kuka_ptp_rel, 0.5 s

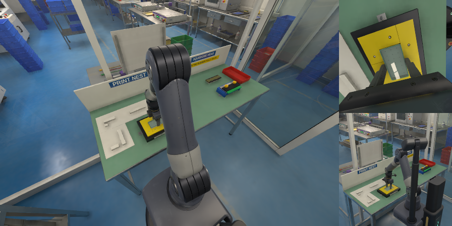R joints 8 37 99 0 44 82, 465 -59 51, 1 0 -100, -100 0 -1, 54. Torso joints 474. Base. Camera 8 113 692, 56 -33 -76, -51 -86 0

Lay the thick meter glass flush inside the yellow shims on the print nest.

PTP_REL {A1 -0.02, A2 0.64, A3 0.08, A4 0.00, A5 -0.73, A6 0.02}
GRIP(44.3)
